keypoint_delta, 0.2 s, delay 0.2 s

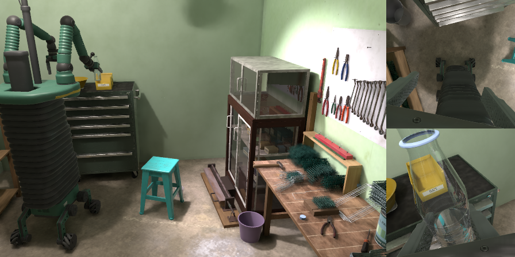R -811 449 2687, 10 53 84, 99 0 -11, 55. L -1123 446 2581, 1 100 -1, 95 -1 -32, 110. Base. Camera 1021, 0 34 94, 100 0 0

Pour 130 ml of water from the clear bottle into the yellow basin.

R501500499503499501495499502 L501500500499500499499500499 B588555504
